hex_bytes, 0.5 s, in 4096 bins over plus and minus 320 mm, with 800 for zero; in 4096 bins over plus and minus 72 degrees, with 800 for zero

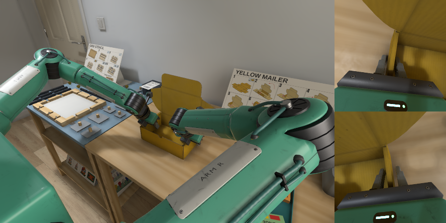R 108 535 603, 32 84 43, 81 -1 -58, 30. L -76 536 728, 31 85 43, 81 0 -58, 24. Base. Camera 562, -1 53 85, 100 2 0

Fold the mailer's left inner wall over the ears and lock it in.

8018017FF7FE8018090A68007FF8007F97F97FE8A6800800800
